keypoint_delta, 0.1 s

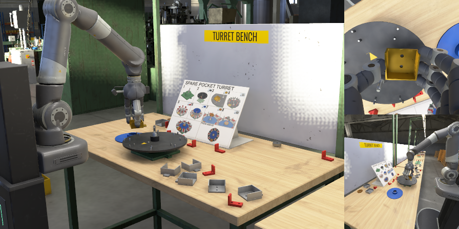R -174 445 1785, 0 100 1, -21 -1 98, 54, tips 0 -39 175, 30 38 178, 0 38 178, -30 38 178. Base. Camera 1450, -1 23 97, 100 3 0

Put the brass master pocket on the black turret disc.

R498494467505499516494500481t500531490i500482496m500483496r500482496 B500500500
